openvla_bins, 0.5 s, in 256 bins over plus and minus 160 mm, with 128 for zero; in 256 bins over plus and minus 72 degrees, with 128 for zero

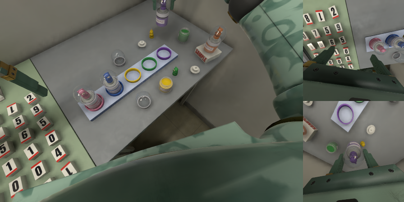R 46 -371 430, 0 39 92, -100 4 -1, 57. L -315 -7 253, 0 39 92, 96 -27 11, 110. Base. Camera 1192, 0 -40 -92

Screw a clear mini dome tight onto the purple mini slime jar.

129 170 125 127 92 44 111 128 128 128 128 128 128 255 128 128 128
